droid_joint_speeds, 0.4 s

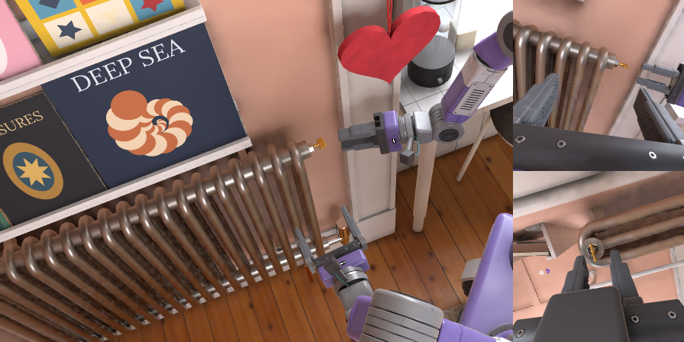R joints 29 30 3 133 -54 -62 89, 508 -197 839, 89 45 -13, -15 0 -99, 30. L joints -7 31 -13 141 133 71 2, 462 28 871, 72 -69 -8, -68 -72 10, 94. Torso joints 47. Camera 178 442 1972, 37 -37 -85, -88 -44 -18

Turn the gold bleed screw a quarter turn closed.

[0.07, 0.21, 0.00, -0.15, -0.25, -0.30, -0.14, 0.68, 0.00, 0.00, 0.00, 0.00, 0.00, 0.00, 0.00, 0.00, 0.000]
